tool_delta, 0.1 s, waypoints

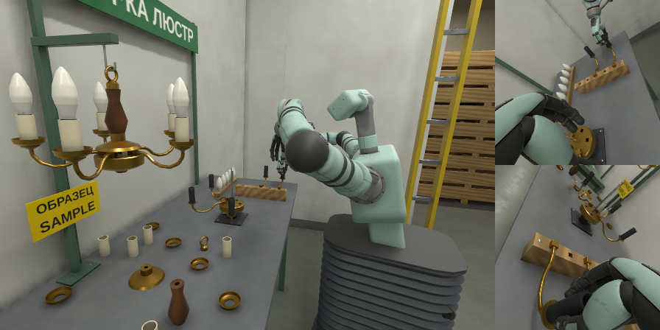R 213 378 1388, 0 100 0, -73 0 -68, 20, tips 13 20 105, 21 53 106, 6 54 106. L 119 196 891, 0 100 0, 31 0 -95, 46, tips 13 -10 105, 20 -69 105, 5 -69 105. Base. Camera 498, 0 24 97, 100 -2 0

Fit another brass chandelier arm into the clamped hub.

R500499499500501500482t501517496i499495498m499493497 L501500500500500498499t500500500i500500500m500501500 B500499499
